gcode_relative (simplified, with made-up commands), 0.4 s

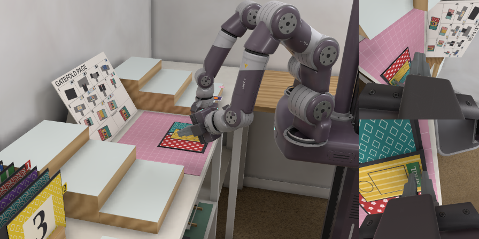R 404 -35 26, -7 0 -100, -100 5 7, 12. L 433 234 156, 78 -37 -50, 45 -22 87, 0. Base. Camera 190 1340 713, 21 -89 -41, -97 -23 2

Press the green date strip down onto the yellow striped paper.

T1 G91 G1 X-5.0 Y-0.7 Z-7.3
T2 G91 G1 X-0.3 Y0.0 Z0.1
